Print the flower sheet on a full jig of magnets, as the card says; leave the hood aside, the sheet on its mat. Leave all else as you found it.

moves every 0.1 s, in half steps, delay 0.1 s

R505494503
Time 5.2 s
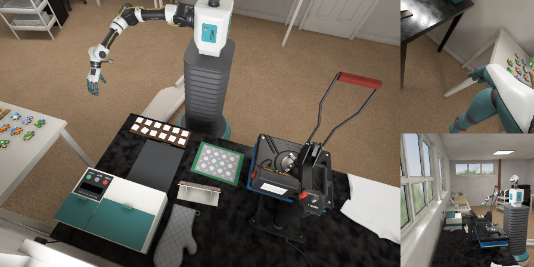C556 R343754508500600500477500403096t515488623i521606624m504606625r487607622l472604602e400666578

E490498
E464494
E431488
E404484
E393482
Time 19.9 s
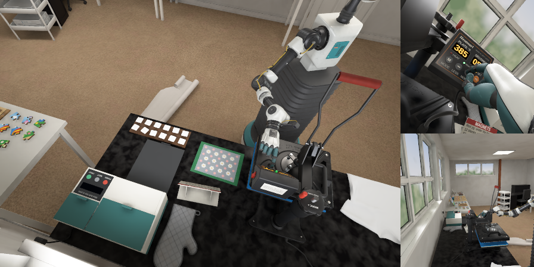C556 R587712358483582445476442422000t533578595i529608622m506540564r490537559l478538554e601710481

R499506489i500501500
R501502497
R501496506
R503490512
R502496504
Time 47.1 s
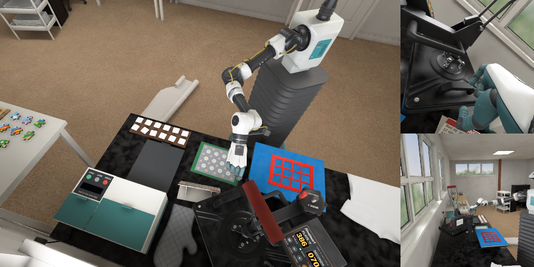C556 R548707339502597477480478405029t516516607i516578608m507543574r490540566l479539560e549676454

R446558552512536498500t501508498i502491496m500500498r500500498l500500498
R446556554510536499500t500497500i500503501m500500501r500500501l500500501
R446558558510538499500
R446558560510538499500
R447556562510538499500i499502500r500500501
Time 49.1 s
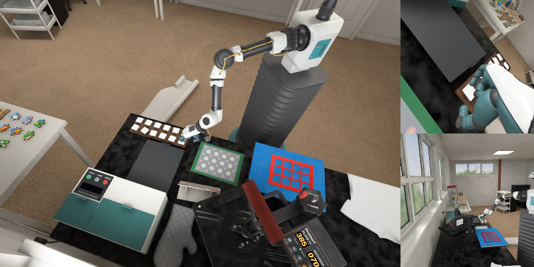C556 R494764414498600503400498496027t516518606i516576607m506543574r490540566l478539560e538662474

R469528597496532499500
R480524572496524499500
R490518546497516499500
R498506520
hold
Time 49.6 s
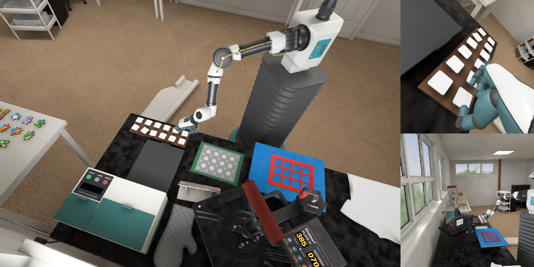C556 R486773435500600500402500521027t516518606i516576607m506543574r490540566l478539560e537666482

hold
hold
hold
R504492499
R506490498
hold
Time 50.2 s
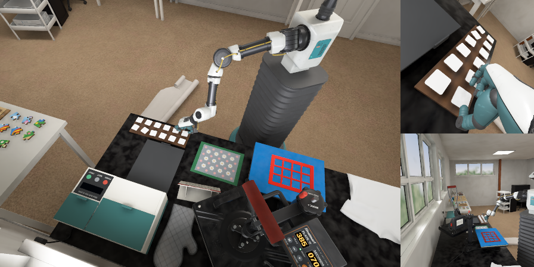C556 R487773435500600500402500521027t516518606i516576607m506543574r490540566l478539560e537666482

hold
hold
R503502501500504500500
R506510500500508500500
R509514501500508500500
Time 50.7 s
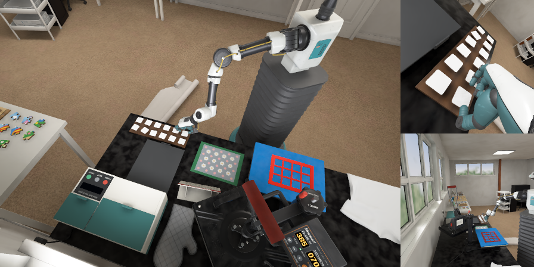C556 R487774435500600500403500523027t516518606i516576607m506543574r490540566l478539560e538670483

R506510500
R504506501
R504504501
R503500501
hold
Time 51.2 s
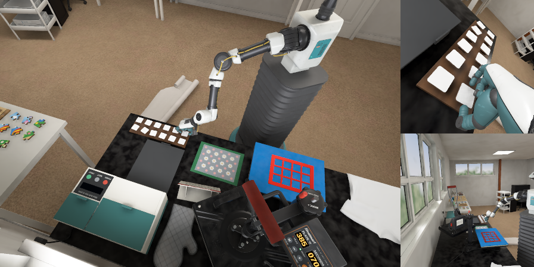C556 R488777435500600500403500525027t516518606i516576607m506543574r490540566l478539560e540676486

hold
Rt500505500i500495500
hold
Ri501495500
Rt501500500i501495500
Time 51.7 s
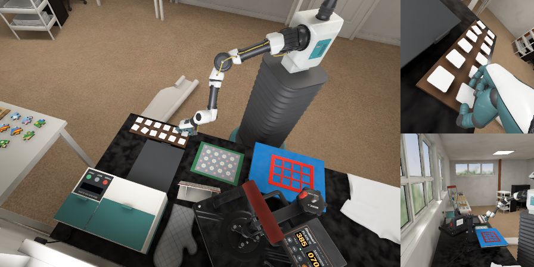C556 R487777435500600500403500525021t516521606i517572608m506543574r490540566l478539560e540676485

Rt500499500i500498500r500500499
Rt500502499i500497499m500500497r500500497l501500497
hold
Rt500505499i500496499m500500497r500500497
Ri501495499m500500497r500500497l501500497
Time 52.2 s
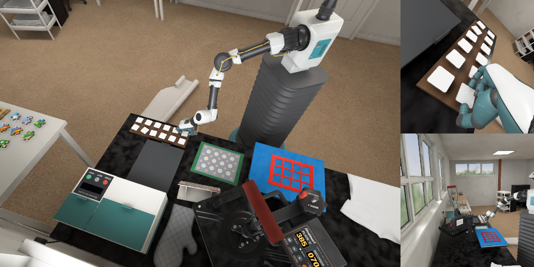C556 R487777435500600500403500525021t516521606i517571608m506543571r490540563l479539557e540676485

Rt500504499m500500497r500500497
Rm500500497r500500497
Rm500500497l500501498
R503490501
R502482499m500501498r500501498
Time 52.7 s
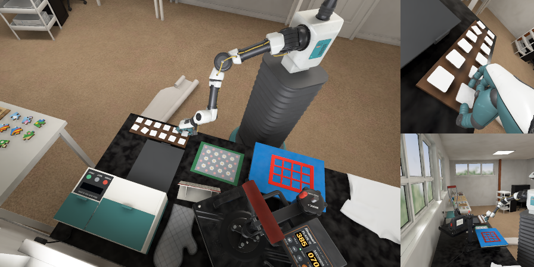C556 R487777435500600500403500525021t516521607i517571608m506543567r490540559l479540553e540676485

R517472482503494501500
R545466451507486502500m500501498l500501499
R567462429509480503500r499501499
R576462420508478504500
R583464421507476502500
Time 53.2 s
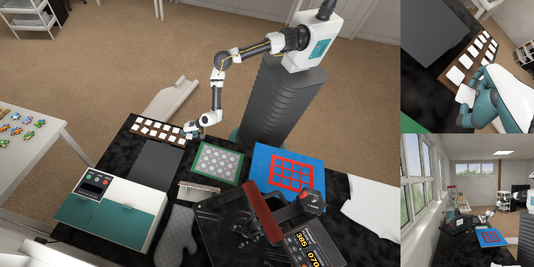C556 R496771424498600505401498515022t516521607i517571608m506545564r490541558l479541552e539671481

R585466425504476501500
R586466429504476499500
R588466428502474499500
R589466432502474499500
R592466433499474498500
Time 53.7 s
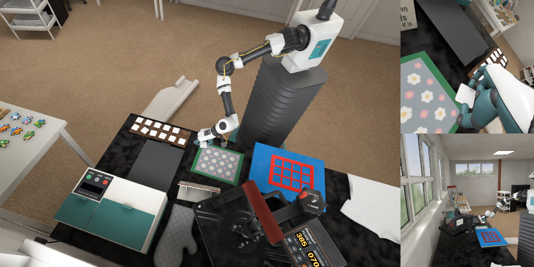C556 R518763405496600508400497493022t516521607i517571608m506545564r490541558l478541552e542678478

R591466438499476498500
R593466437499476498500
R594468439497476497500
R596468440497474497500
R597466444497474497500
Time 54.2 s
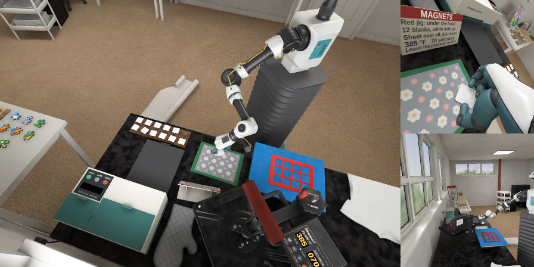C556 R541754389497600506404499471022t516521607i517571608m506545564r490541558l478541552e553695474

R596468447497476497500
R596470447497476497500
R598472446497474497500
R599472448499474496500
R601474449499474496500
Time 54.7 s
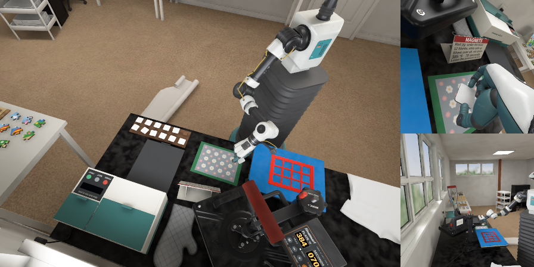C556 R566747374499600503413501450022t516521607i517571608m506545564r490541558l478541552e572710466

R601478449497474497500
R604482451497474497500
R604486452497474499500
R606488452497474499500
R607492454497474499500
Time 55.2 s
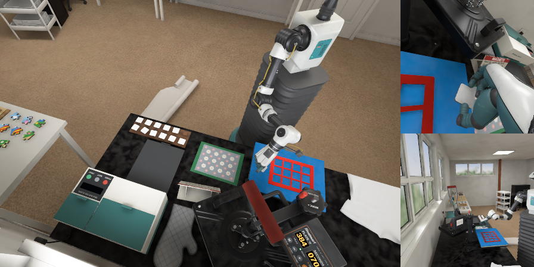C556 R595743360501600502429502430022t516521607i517571608m506545564r490541558l478541552e602717453

R604494457497474499500
R606498456497474499500
R606500458497472499500
R604504459500472500500
R605508461498472501500
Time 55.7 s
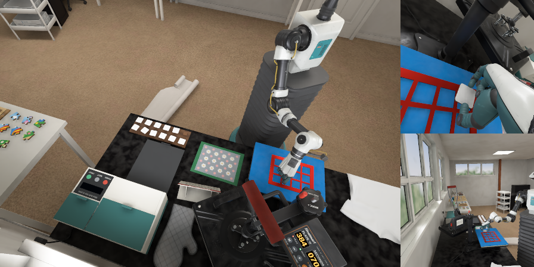C556 R620743349501600501446501416022t516521607i517571608m506545564r490541558l478541552e620715447

R605516461498472501500
R604526463498470501500
R587530469498474501500
R557528481498482501500
R531520492497490499500
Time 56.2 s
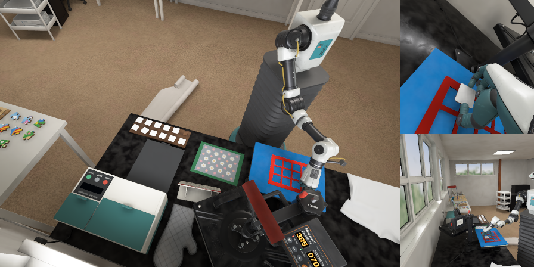C556 R645750339499600501469501405022t516521607i517571608m506545564r490541558l478541552e637707440

hold
hold
R499498503500500500500
hold
R501496502
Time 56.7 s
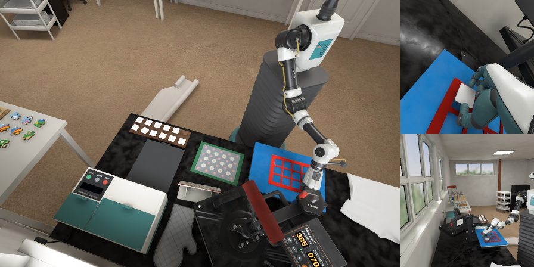C556 R646752338500600500470500405022t516521607i517571608m506545564r490541558l478541552e638707440

hold
hold
R499498504
R499500504
R499498504
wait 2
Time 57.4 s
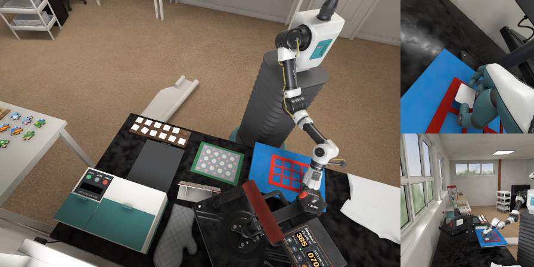C556 R646752338500600500470500405022t516521607i517571608m506545564r490541558l478541552e637707441

hold
R500502513503502495500
R501508521505504490500
R499508517504504492500
R500506506
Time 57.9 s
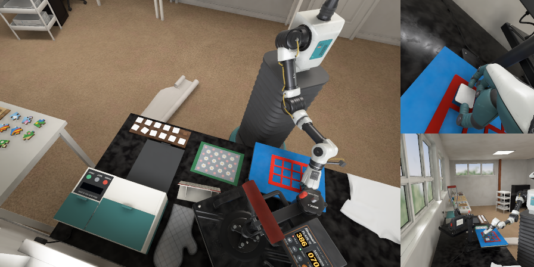C556 R646753340503600502469503405022t516521607i517571608m506545564r490541558l478541552e637709442

R502502499
R504500499497500499500
R502498499492500496500
R501502504487500494500t500503499i500496498r500501500
Rt500501500i500499500
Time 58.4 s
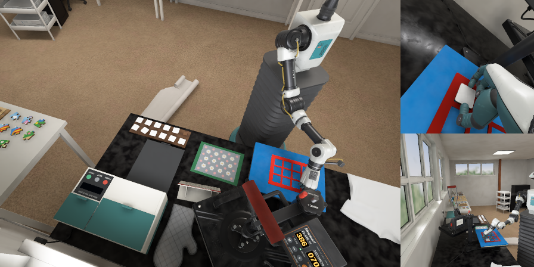C556 R646755340506600501468502405022t516521607i517571608m506545564r490541558l478541552e636709443

Rt500499500i500501500r500499500
Rt499497500i500503500r500499500
Rt500497500
R501496502i500503500m500500501r500500501l500500501
hold
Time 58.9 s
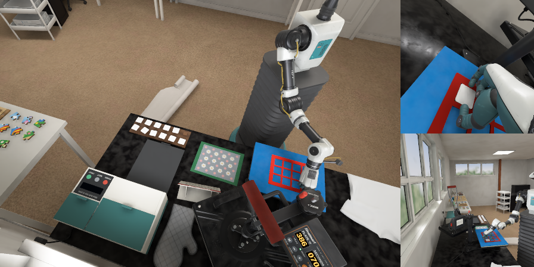C556 R646755340508600497468499405026t516519607i517574608m506545564r490541558l478541552e635711444

hold
hold
R501488502t500499500i500502500
R495478504500502500500
R466462511500512500500m500499504r500500502l501499502
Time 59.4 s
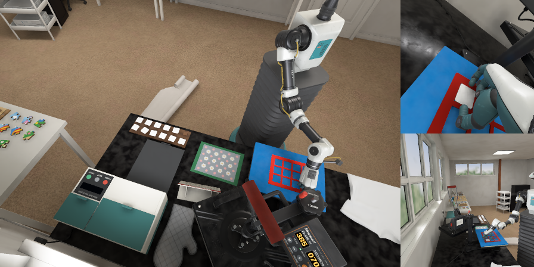C556 R646754340508600497468499405027t517518607i517576608m506545565r490541559l478541553e635711444

R432456523504524501500i499500500m500499505l501499504
R406458529504530501500m500500506l500500503
R397468532506532500500m500500505r500500502l500500503
R394476536507530502500
R396482535507530502500m500500502r500500502
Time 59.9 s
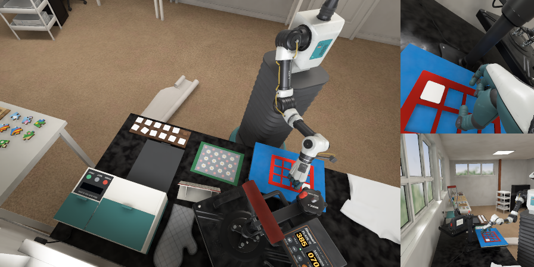C556 R629746346507600498450502413028t517517607i516577608m506544572r490541561l478540557e626714446

R398488534505528503500m500500501r500500502l500500501
R396492535505528503500r500500502
R396496537506528504500r500500502l500499501
R394498537506528504500r500500502
R395500539505528503500
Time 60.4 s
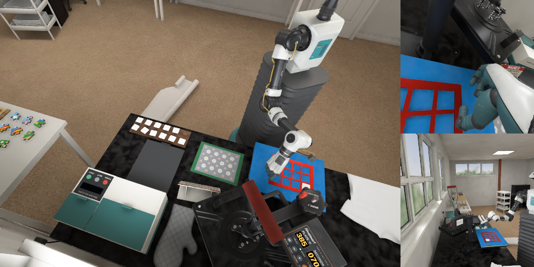C556 R599744355505600501428505431028t517517607i516577608m506544574r490541565l478540559e603716450

R397502539505526503500r500499501
R398506541506526504500l501500500
R398510541506526504500
R400512542504526505500
R400512542504526505500
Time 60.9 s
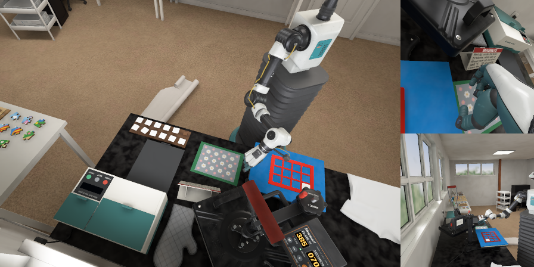C556 R571746365503600505414505450028t517517607i516577608m506544574r490540566l479539559e582711456

R399516544506526504500
R401516546505526503500
R402518548504526505500
R404518547504526505500
R403520549503526503500
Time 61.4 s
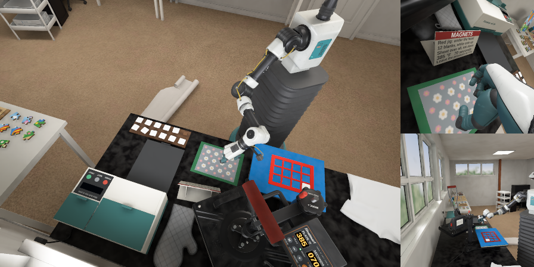C556 R545751377501600508404503472028t517517607i516577608m506544574r490540566l479539559e564702463

R405520551501526504500
R405520555501526504500
R407522556501524504500
R407520556501524504500
R408522558499526503500
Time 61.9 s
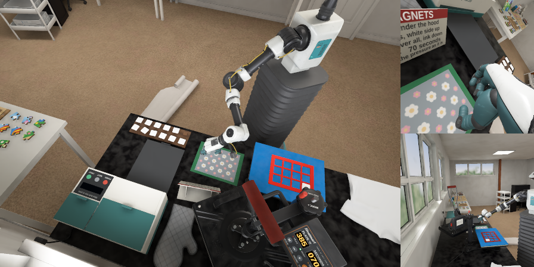C556 R523757389501600509400501492028t517517607i516577608m506544574r490540566l479539559e554694468

R413520561497526503500
R414522565497524503500
R417524568497524503500
R418524570494524502500
R422528575492524503500
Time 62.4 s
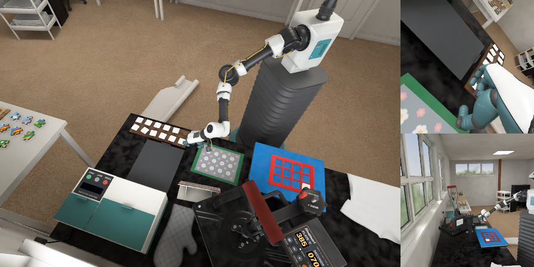C556 R497765407501600507401500517028t517517607i516577608m506544574r490540566l479539559e547686472

R429528572491522503500
R451528556492518503500
R473520534494510502500
R492510515498504501500
hold
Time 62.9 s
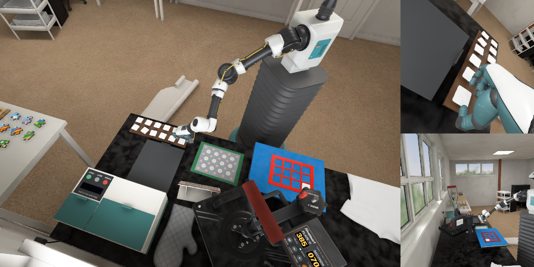C556 R483772420500600500405500531028t517517607i516577608m506544574r490540566l479539559e548687475

hold
hold
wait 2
R506492498
hold
hold
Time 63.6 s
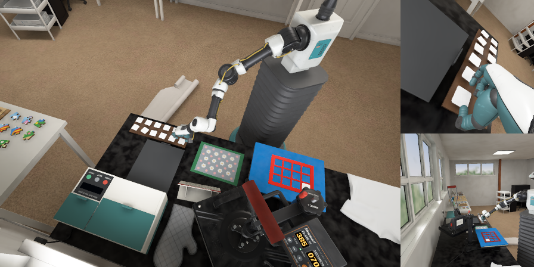C556 R483773420500600500405500531028t517517607i516577608m506544574r490540566l479539559e548688474

hold
R503504501
R503514501
R505516503
R507510502
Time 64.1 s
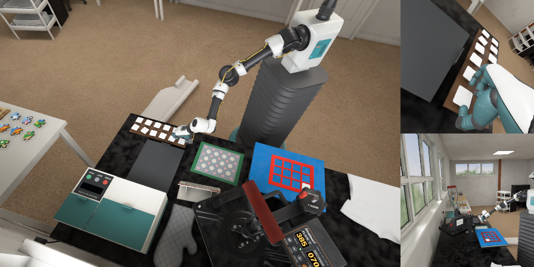C556 R483775420500600500405500531028t517517607i516577608m506544574r490540566l479539559e550691473

R504506501
R504504501
hold
hold
hold
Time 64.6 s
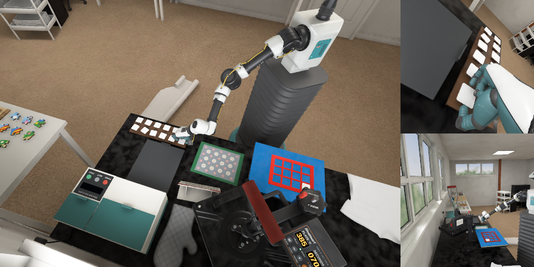C556 R483777420500600500405500531028t517517607i516577608m506544574r490540566l479539559e552693472

Rt500506500i501495500
hold
Ri501495500
Rt500498499i500499499
Rt500499499i500497498m500500499r500500499
Rt500501499i500496498m500500497r500500497l500500497
hold
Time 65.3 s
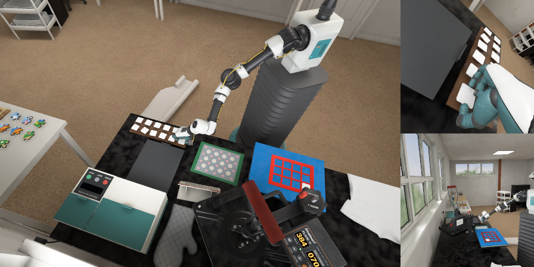C556 R483777420500600500405500531022t516520606i517571607m506544573r490540566l479539559e552693472

Rt500504500i500496500m500500497r500500497
Rm500500497r500500497l501501498
Rt500503499m500500497r500500497l501501498
Rm500500497r500500497l500501498
hold
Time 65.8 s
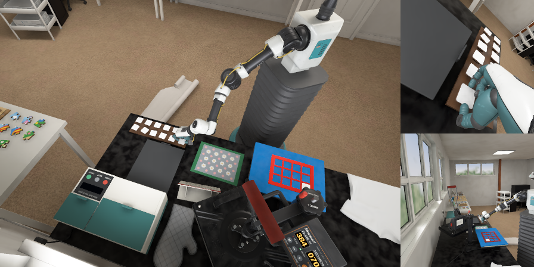C556 R483777420500600500405500531021t516521607i517571608m506544568r490540560l479540554e552693472

Rm500500497r500501498l500501498
R503488503
R508478499
R532464477506494500500m500501499r500501499
R560456452513484500500
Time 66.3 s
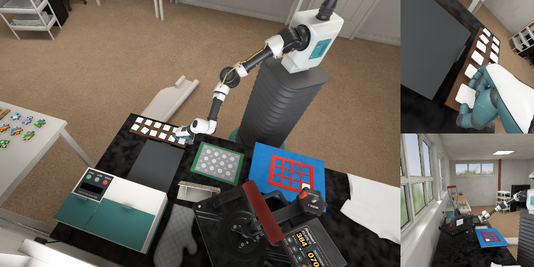C556 R485774418500600502405500530021t517521607i517571608m506544565r490541558l479541553e550690473

R580452437515480501500
R588454437513478500500
R594460441510478499500
R595462445510478499500
R597466449508478499500
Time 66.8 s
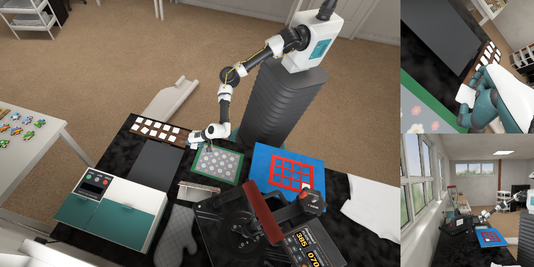C556 R505765405499599512401497513022t517521607i517571608m506545564r490541558l479541553e550690472

R597466449506476498500
R598468452506476498500
R601468456506476498500
R602468457503476497500
R602468459501476496500
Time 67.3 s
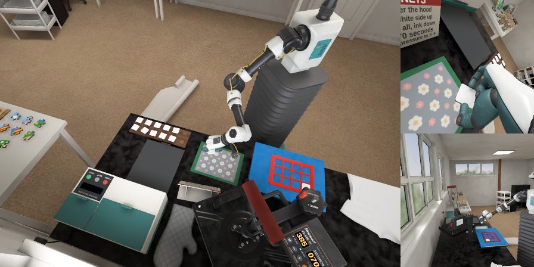C556 R532756391497599517401498490022t517521607i517571608m506545564r490541558l479541553e559700467

R601470462501476496500
R603472461501476496500
R604472463499474496500
R602472466499474496500
R604474465496474495500
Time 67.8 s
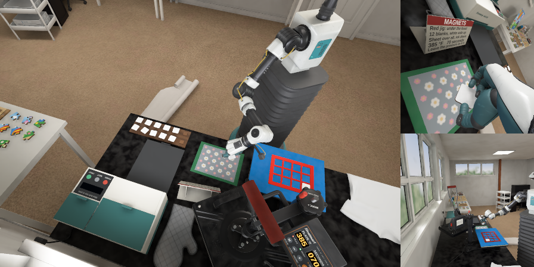C556 R555750382496599516405501470022t517521607i517571608m506545564r490541558l479541553e571708463

R605476467496474495500
R603478468496472495500
R605478467496472495500
R606482469496472495500
R606484471496472495500
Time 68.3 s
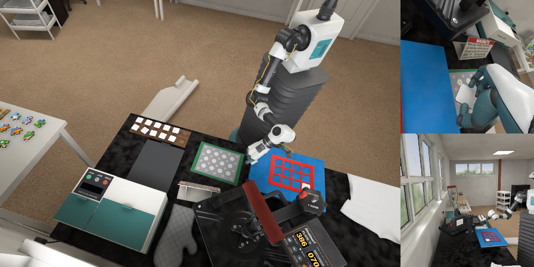C556 R582744373497599512415504448022t517521607i517571608m506545564r490541558l479541553e592716458

R608488470496470495500
R606490469496472495500
R606494471494470496500
R606494471494470496500
R607498473494470496500
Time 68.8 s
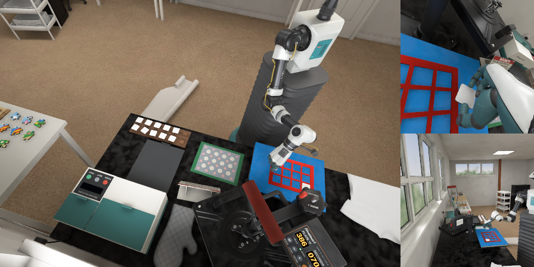C556 R610743364498600508432505427022t517521607i517571608m506545564r490541558l479541553e614719454

R606502471494470496500
R607508473494468496500
R605512473493466498500
R604522476493466498500
R597528476493468498500
